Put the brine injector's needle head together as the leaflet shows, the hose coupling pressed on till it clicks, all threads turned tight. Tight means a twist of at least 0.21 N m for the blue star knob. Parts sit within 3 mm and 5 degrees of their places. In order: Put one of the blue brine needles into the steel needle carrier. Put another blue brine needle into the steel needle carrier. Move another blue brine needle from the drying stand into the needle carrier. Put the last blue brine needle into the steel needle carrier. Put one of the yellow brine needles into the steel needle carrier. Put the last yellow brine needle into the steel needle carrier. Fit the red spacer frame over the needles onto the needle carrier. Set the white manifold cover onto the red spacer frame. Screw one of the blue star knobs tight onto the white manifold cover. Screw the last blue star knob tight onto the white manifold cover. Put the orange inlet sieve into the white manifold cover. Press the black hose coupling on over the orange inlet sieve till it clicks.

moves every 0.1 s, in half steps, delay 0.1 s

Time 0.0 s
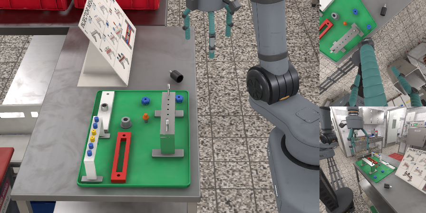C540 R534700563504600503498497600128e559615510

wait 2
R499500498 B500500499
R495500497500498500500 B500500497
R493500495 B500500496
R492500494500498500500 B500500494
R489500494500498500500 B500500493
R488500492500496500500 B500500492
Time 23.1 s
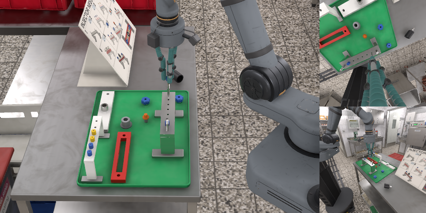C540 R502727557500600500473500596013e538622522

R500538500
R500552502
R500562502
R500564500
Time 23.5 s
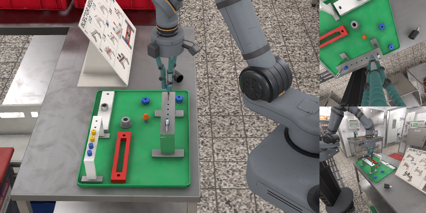C540 R503738557500600500473500596013e534626526

R500556500
R500534500
hold
hold
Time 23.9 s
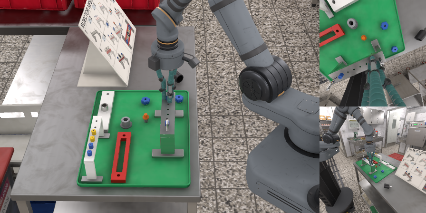C540 R503746557500600500473500596013e531629529

R500502500500500500510
R500502500500500500507
hold
hold
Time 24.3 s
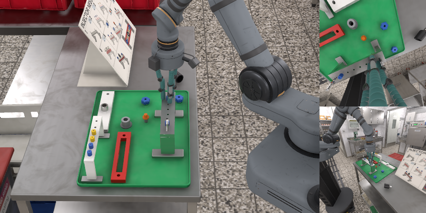C540 R502746557500600500473500596019e531629529

hold
hold
R497468495
R488440488502500502503
R459442467512496514500
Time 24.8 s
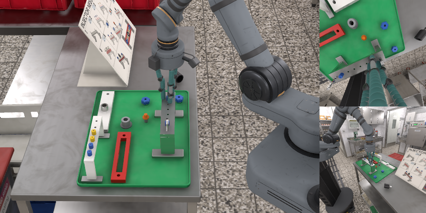C540 R502742557499600500473500596020e534626525

R432464446522492526500
R416482433522492528500
R416494431514492523500
R418502431506492513500
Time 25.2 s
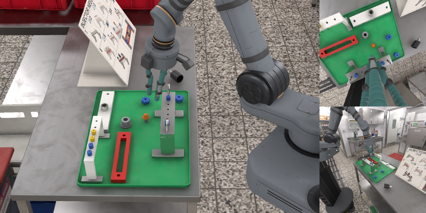C540 R488735545482598513470482594023e533620510

R420506432499492506500
R419508429495490503500
R419508429495490503500
R419508429496492501500
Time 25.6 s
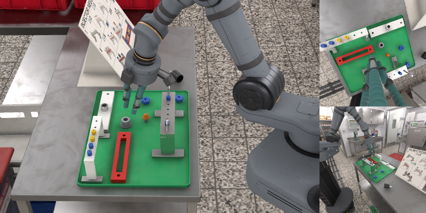C540 R470736530477597511465481592023e523623503

R421508430496492499500
R423510430492490486500
R427512431488492474500
R433512438489492470500
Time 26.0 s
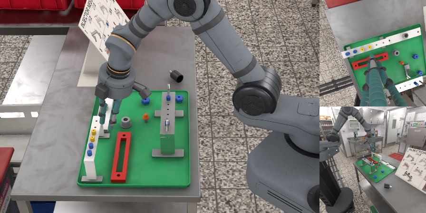C540 R454738515484598506458488590023e509632497

R442510446490494474500
R465504466494496485500
R486500487
hold
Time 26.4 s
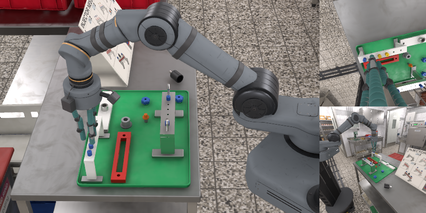C540 R444740505501600500453500588023e497644494

hold
hold
hold
hold
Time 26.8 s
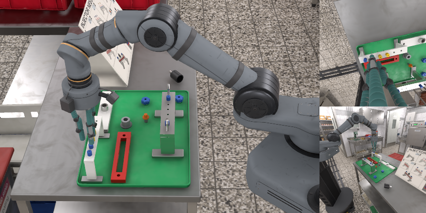C540 R444740505500600500453500588023e498644494

hold
hold
hold
R500516500
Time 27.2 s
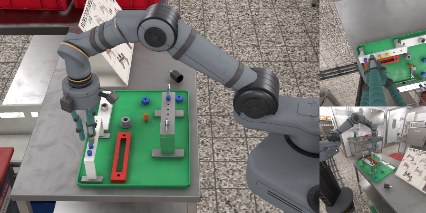C540 R444740505500600500454500589023e498643494

R502532500
R502540500
R502536502
R500522502500500500500
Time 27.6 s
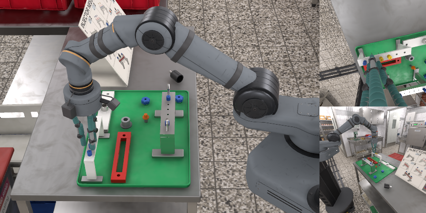C540 R444747505500600500453500589023e496646495

hold
hold
R500500500500500500487
hold
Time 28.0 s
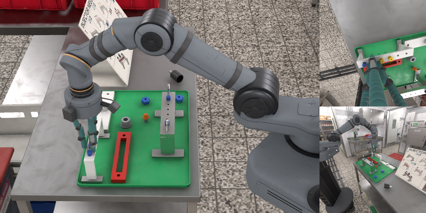C540 R444748506500600500453500589022e496647495

hold
hold
hold
R498500500500500500495
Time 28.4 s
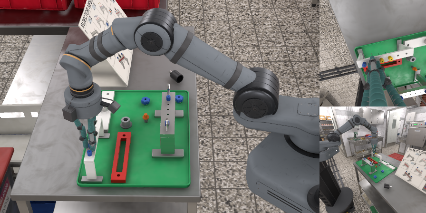C540 R444748506500600500454500589013e496647495

hold
R500500500
hold
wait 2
R500466500
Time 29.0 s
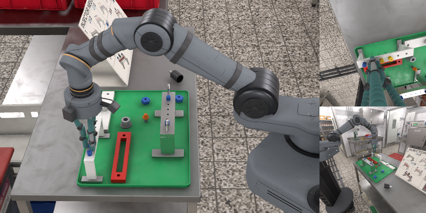C540 R444748506500600500454500589013e496647495

R500430500
R502406498
R504398499
R508398503
